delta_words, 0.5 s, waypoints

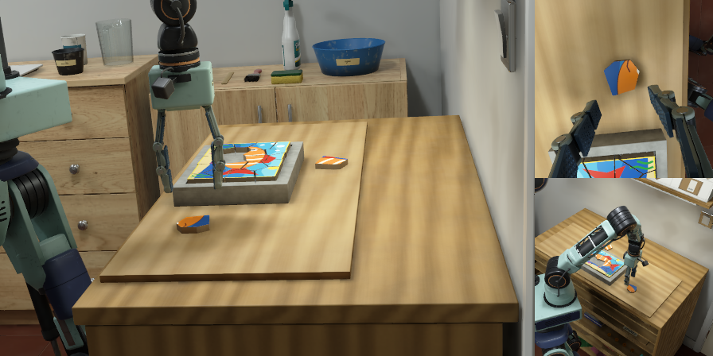R -152 399 1364, 0 100 2, -100 0 -1, 67. Base. Camera 491, -2 29 96, 100 7 0

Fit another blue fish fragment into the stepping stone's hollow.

R left 3 down 8 near 19 tipnear 1 ccw 1 B500500500
